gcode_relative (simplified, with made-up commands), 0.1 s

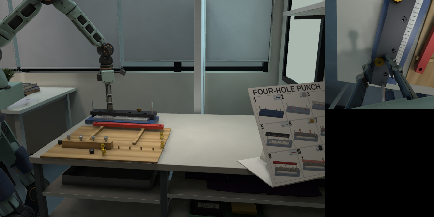R 511 180 84, 1 1 -100, 20 -98 -1, 35. Base. Camera 684 -1317 439, 6 97 -25, 100 -7 -2

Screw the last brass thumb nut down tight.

G91 G1 X0.0 Y0.1 Z0.4 A-0.1 B-0.3 C12.0 S35.4
